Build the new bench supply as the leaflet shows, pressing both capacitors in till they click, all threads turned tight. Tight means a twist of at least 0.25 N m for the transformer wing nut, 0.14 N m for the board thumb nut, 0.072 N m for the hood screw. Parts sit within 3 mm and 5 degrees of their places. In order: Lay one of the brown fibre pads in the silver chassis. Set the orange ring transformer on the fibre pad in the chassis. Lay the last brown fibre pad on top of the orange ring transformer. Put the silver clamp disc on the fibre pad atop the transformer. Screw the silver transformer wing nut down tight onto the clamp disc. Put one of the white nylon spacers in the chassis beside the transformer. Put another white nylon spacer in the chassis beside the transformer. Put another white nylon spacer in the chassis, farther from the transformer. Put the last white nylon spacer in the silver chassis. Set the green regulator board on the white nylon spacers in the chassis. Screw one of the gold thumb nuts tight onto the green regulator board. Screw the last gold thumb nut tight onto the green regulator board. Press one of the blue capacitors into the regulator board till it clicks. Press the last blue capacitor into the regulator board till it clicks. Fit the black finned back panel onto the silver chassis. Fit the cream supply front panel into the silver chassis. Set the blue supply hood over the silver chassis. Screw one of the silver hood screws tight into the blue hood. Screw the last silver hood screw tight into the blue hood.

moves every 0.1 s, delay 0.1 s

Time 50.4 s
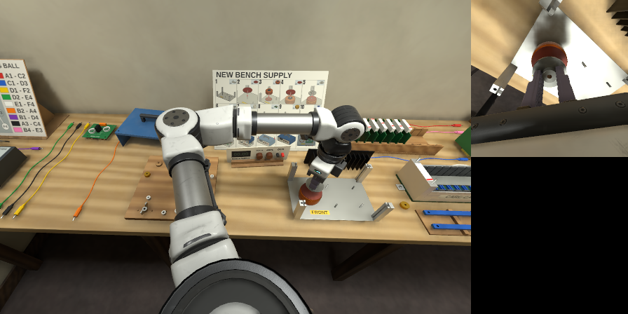C548 R564631339500600501567500574021e474573333 E500548

R499502500
R499505500
R499508500
R500510500
R500512500
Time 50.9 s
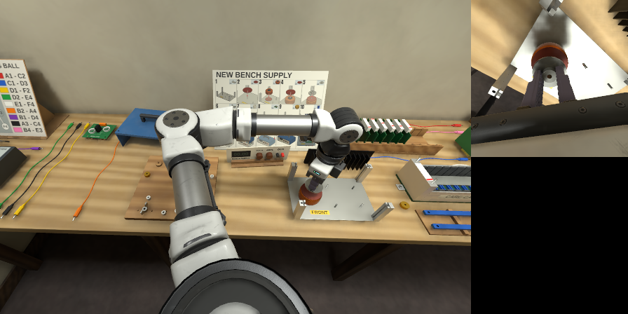C548 R564633339500600501567500574021e473574333 E500548

R500513500
R500512500
R500510500
hold
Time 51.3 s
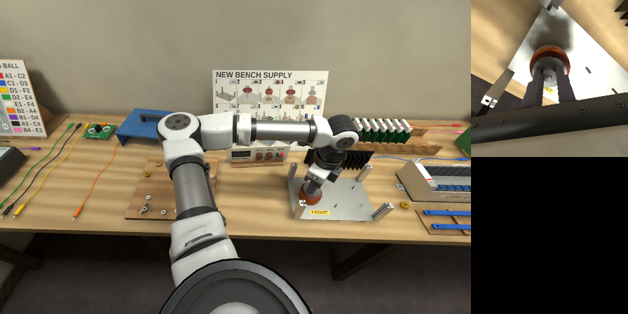C548 R564638339500600501567500574021e473576333 E500548

R500502500
hold
hold
R500500500500500500510
R500500500500500500508
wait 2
